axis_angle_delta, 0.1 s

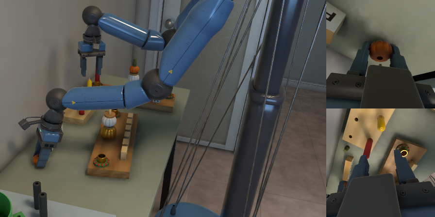R 549 -45 202, 0 0 -100, -77 -64 0, 52. L 588 323 20, 23 17 -96, -60 80 0, 43. Base. Camera 61 1308 803, 12 -88 -46, -98 -19 11

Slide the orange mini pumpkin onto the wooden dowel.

right position: 0.0 0.0 0.0
left position: -0.1 0.0 0.9; rotation: -0.52 0.85 0.10 0.1; gripper: 3.7
base: 0.0 0.0 0.0
